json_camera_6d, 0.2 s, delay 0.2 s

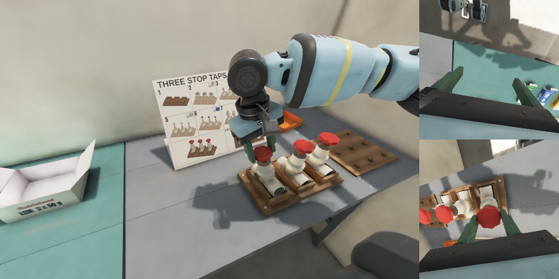R 134 33 431, 31 76 57, -88 45 -12, 49. L -320 188 164, 0 78 62, -93 23 -29, 110. Base. Camera 1245, 0 -78 -62
{"right": {"position": [0.134, 0.033, 0.431], "rotation": [0.348, 0.470, -0.811, -0.883, 0.454, -0.116], "gripper": 0.049}, "left": {"position": [-0.320, 0.188, 0.164], "rotation": [0.375, 0.576, -0.726, -0.927, 0.233, -0.293], "gripper": 0.110}, "base": [0.000, 0.000, 0.000]}

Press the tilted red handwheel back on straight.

{"right": {"position": [0.142, 0.033, 0.430], "rotation": [0.357, 0.497, -0.791, -0.901, 0.407, -0.150], "gripper": 0.039}, "left": {"position": [-0.320, 0.188, 0.164], "rotation": [0.375, 0.576, -0.726, -0.927, 0.233, -0.293], "gripper": 0.110}, "base": [0.000, 0.000, 0.000]}
